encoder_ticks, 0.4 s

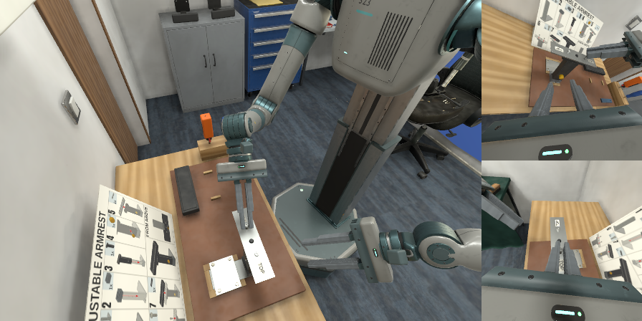R joints 25 4 -32 103 -143 76 -20, 610 108 244, 35 68 -65, 88 -47 -1, 10. L joints 35 72 -76 122 20 -16 -97, 513 254 213, 57 -58 -58, -21 -79 57, 43. Torso joints 907. Base. Camera 782 343 809, -37 -56 -74, -83 56 -1
2328,2089,1683,3226,423,2907,1817,10,2444,2866,1185,3441,2277,1867,950,43,907,0,0,2048

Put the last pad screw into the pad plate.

2321,2091,1682,3211,429,2891,1807,0,2444,2866,1185,3441,2276,1867,950,43,907,0,0,2048
